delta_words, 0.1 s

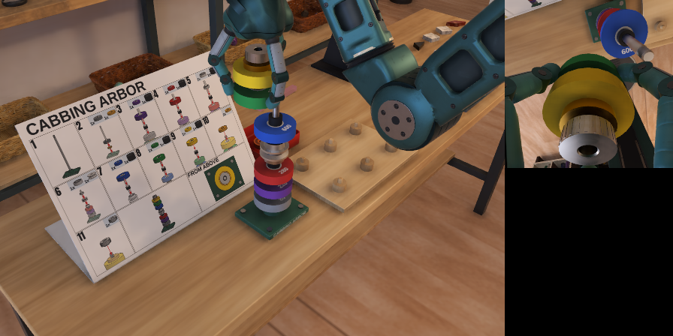R 10 366 678, 0 100 0, 100 0 -2, 68, tips 0 -42 152, 36 21 152, -37 21 152. Base. Camera 694, 0 61 79, 100 0 0

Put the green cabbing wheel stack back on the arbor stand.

R right 15 up 22 away 29 cw 9 close 15t500516496i480489494m520489494 B500500500
